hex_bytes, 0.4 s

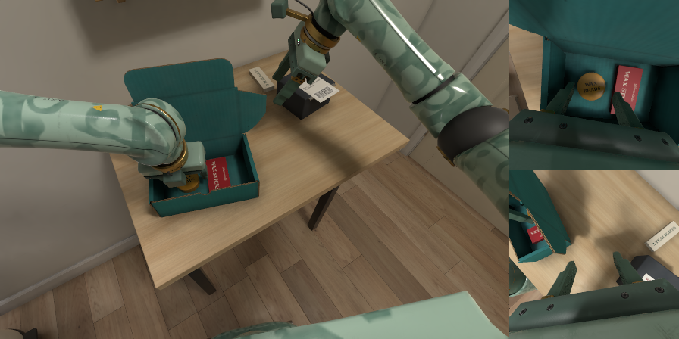R 54 347 462, -46 89 8, 2 -8 100, 66. L -150 453 295, -3 96 28, 99 -1 14, 68. Base. Head -10 55. Camera 499, 0 82 57, 100 0 0

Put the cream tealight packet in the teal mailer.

7FFA6D92269F777B006627CB89A5456FD883B4261C800800800800800
